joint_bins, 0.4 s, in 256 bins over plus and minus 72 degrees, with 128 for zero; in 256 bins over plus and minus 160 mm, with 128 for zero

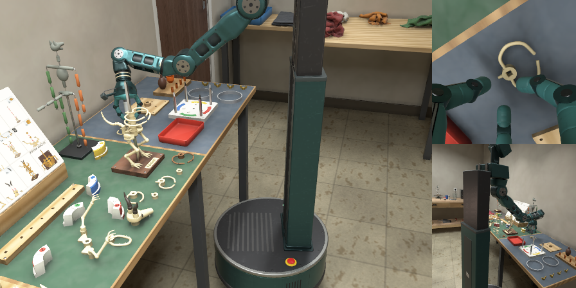R joints 7 43 58 40 -112 81, 581 3 850, 0 0 -100, 24 -97 0, 36, tips 0 -27 152, 22 13 152, -23 13 152. Torso joints 656. Base. Camera 91 1502 1592, 8 -86 -50, -100 -7 -4

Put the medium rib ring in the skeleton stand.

128 130 120 127 132 124 62 128 128 128 128 128 128 128 128 128 128 128 128 128
